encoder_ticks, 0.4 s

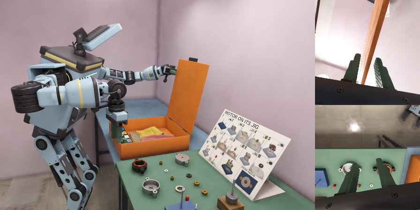R joints 113 78 -89 106 92 -95 -12, 424 -454 246, 0 -1 -100, -64 77 0, 36. L joints 83 48 -38 64 139 -62 -58, 655 315 425, 45 -89 1, 88 44 -18, 29. Torso joints 462. Base. Camera 660 -1285 642, -8 96 -28, 99 10 5
3338,2938,1039,3259,3095,967,1915,36,2997,2597,1617,2778,3632,1339,1387,29,462,0,0,2048

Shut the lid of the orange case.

3338,2939,1039,3259,3095,967,1915,36,3000,2598,1614,2775,3629,1336,1389,13,462,0,0,2048
